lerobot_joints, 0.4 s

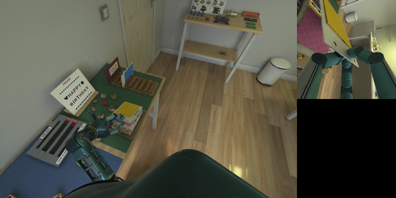R joints 8 7 111 -39 -86 117, 406 -252 115, -21 -92 -33, -78 -5 62, 0, tips 0 -5 152, 8 5 151, -5 3 151. Torso joints 698. Base. Head -52 52. Camera 78 -59 737, 39 -49 -78, -78 -62 0
{"j1.pos": 7.7, "j2.pos": 6.5, "j3.pos": 110.8, "j4.pos": -38.5, "j5.pos": -85.5, "j6.pos": 116.8, "grip.pos": 0, "thumb_x.pos": 0.0, "thumb_y.pos": -5.3, "thumb_z.pos": 151.9, "index_x.pos": 8.0, "index_y.pos": 4.6, "index_z.pos": 151.5, "middle_x.pos": -5.3, "middle_y.pos": 3.1, "middle_z.pos": 151.2, "t1.pos": 698.5, "forward.pos": 0.0, "left.pos": 0.0, "turn_left.pos": 0.0, "pan.pos": -51.5, "tilt.pos": 51.7}

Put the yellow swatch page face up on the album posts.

{"j1.pos": 7.5, "j2.pos": 6.4, "j3.pos": 110.1, "j4.pos": -38.3, "j5.pos": -85.2, "j6.pos": 117.4, "grip.pos": 30, "thumb_x.pos": 0.0, "thumb_y.pos": 25.2, "thumb_z.pos": 127.9, "index_x.pos": -27.9, "index_y.pos": -15.9, "index_z.pos": 116.4, "middle_x.pos": 28.7, "middle_y.pos": -16.4, "middle_z.pos": 115.6, "t1.pos": 698.5, "forward.pos": 0.1, "left.pos": 0.0, "turn_left.pos": 0.0, "pan.pos": -51.5, "tilt.pos": 51.7}
